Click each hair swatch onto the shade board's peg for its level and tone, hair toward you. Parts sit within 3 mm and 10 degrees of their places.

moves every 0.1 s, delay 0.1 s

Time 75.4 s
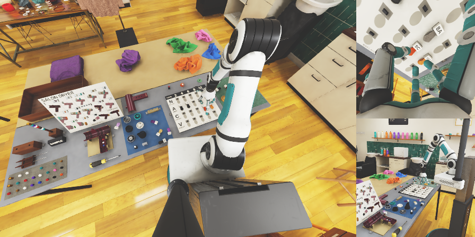C564 R554698387501600498596500527043t500469647i612464629m517523647r483523647l388463629e549548335

hold
R501500499e500503498
hold
hold
hold
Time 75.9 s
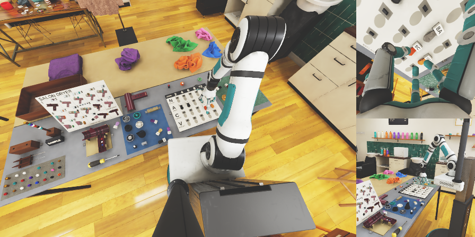C564 R554695387501600498596500527043t500469647i612464629m517523647r483523647l388463629e549547332

hold
R506500506500492500500
R512501514500483500500
R520502523501474500500
R526503530501465500500
R530503536500459500500
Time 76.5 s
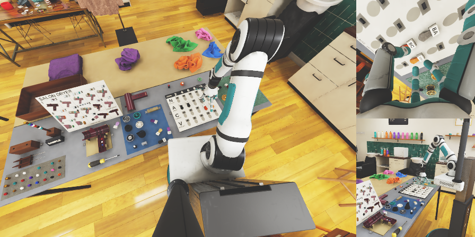C564 R559696393501600499588500548043t500469647i612463629m517523647r483523647l388463629e551550335

R532503538500456500500
R533504539501455501500
R533505540501454501500
R534506541501453500500
R533507541501452500500
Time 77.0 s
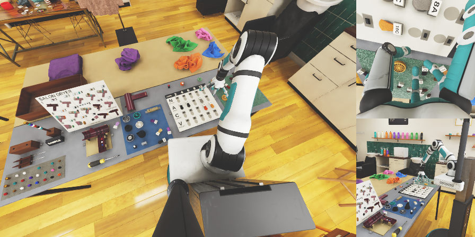C564 R576698414500600499525501597043t500469647i612463629m517523647r483523647l388463629e560563344

R531508538501455500500
R528508533501461500500
R522506526501469500500
R514504517501479499500
R508503510501488499500
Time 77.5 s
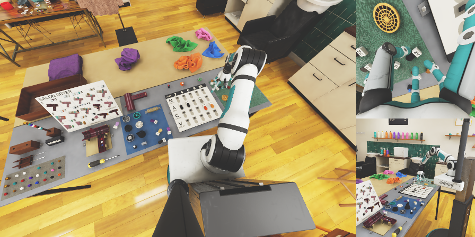C564 R591703433499600500451500587043t500469647i612463629m517523647r483523647l388463629e567582352

R503501504501494500500
hold
hold
hold
R500499499
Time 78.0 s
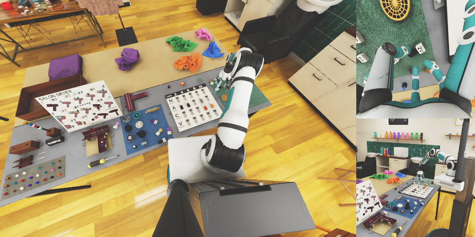C564 R593704436500600500441499581043t500469647i612463629m517523647r483523647l388463629e568586353

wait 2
R496508498500502499500
R493516498500504499500
R492520498500503500500
R495518498500502500500
R498515498
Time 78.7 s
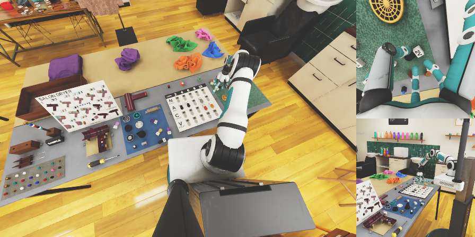C564 R591710436500600500444500583043t500469647i612463629m517523647r483523647l388463629e567589355

R500510499
R500506499
R500503499
hold
hold
